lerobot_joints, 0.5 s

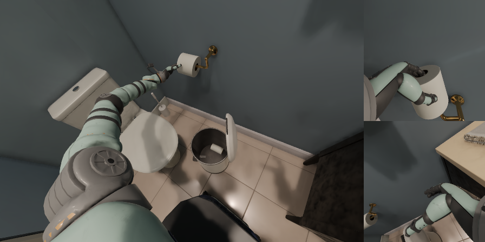R joints 64 74 -24 141 -145 74 -57, 533 -97 858, 21 92 -34, 83 -36 -44, 81, tips 13 -10 103, 18 89 104, 3 90 105. L joints 48 79 -47 50 17 47 160, 683 554 711, 64 -75 15, -73 -53 43, 45, tips 13 -11 105, 18 -69 106, 3 -68 106. Torso joints 45. Camera 279 59 1100, 25 53 -81, 61 -74 -29
{"right_j1.pos": 64.2, "right_j2.pos": 74.0, "right_j3.pos": -23.8, "right_j4.pos": 141.3, "right_j5.pos": -145.5, "right_j6.pos": 73.5, "right_j7.pos": -56.6, "right_grip.pos": 100, "right_thumb_x.pos": 12.6, "right_thumb_y.pos": -10.3, "right_thumb_z.pos": 103.3, "right_index_x.pos": 17.8, "right_index_y.pos": 89.0, "right_index_z.pos": 104.3, "right_middle_x.pos": 3.4, "right_middle_y.pos": 89.6, "right_middle_z.pos": 105.3, "left_j1.pos": 47.7, "left_j2.pos": 78.7, "left_j3.pos": -47.0, "left_j4.pos": 50.3, "left_j5.pos": 17.4, "left_j6.pos": 47.4, "left_j7.pos": 160.0, "left_grip.pos": 56, "left_thumb_x.pos": 12.7, "left_thumb_y.pos": -10.7, "left_thumb_z.pos": 104.5, "left_index_x.pos": 17.8, "left_index_y.pos": -68.6, "left_index_z.pos": 105.5, "left_middle_x.pos": 3.3, "left_middle_y.pos": -68.5, "left_middle_z.pos": 105.5, "t1.pos": 45.5}

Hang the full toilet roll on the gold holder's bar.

{"right_j1.pos": 64.2, "right_j2.pos": 74.1, "right_j3.pos": -23.7, "right_j4.pos": 141.3, "right_j5.pos": -145.4, "right_j6.pos": 73.5, "right_j7.pos": -56.6, "right_grip.pos": 100, "right_thumb_x.pos": 12.6, "right_thumb_y.pos": -10.3, "right_thumb_z.pos": 103.3, "right_index_x.pos": 17.8, "right_index_y.pos": 89.0, "right_index_z.pos": 104.3, "right_middle_x.pos": 3.4, "right_middle_y.pos": 89.6, "right_middle_z.pos": 105.3, "left_j1.pos": 41.8, "left_j2.pos": 80.4, "left_j3.pos": -43.1, "left_j4.pos": 51.8, "left_j5.pos": 22.9, "left_j6.pos": 45.1, "left_j7.pos": 157.7, "left_grip.pos": 53, "left_thumb_x.pos": 12.7, "left_thumb_y.pos": -11.0, "left_thumb_z.pos": 104.6, "left_index_x.pos": 17.5, "left_index_y.pos": -67.7, "left_index_z.pos": 105.5, "left_middle_x.pos": 3.3, "left_middle_y.pos": -67.5, "left_middle_z.pos": 105.5, "t1.pos": 45.5}
